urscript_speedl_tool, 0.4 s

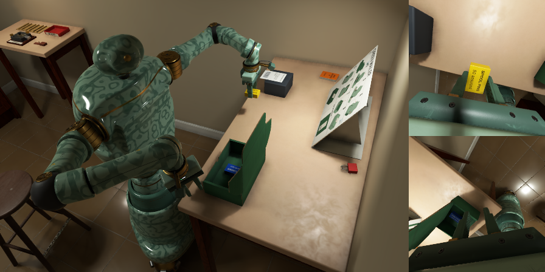R -126 772 564, 22 97 12, -90 24 -36, 30. L 114 849 1129, 2 100 -1, -43 0 -90, 39. Base. Camera 983, -8 69 71, 99 12 0

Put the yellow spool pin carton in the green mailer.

speedl(in_tool([0.000, 0.000, 0.000, 0.00, 0.00, 0.00]), a=5) # right
rq_move(185) # right
speedl(in_tool([0.081, 0.229, -0.003, 0.00, -0.01, 0.05]), a=5) # left
rq_move(168) # left
set_base([0.000, 0.000, 0.000])
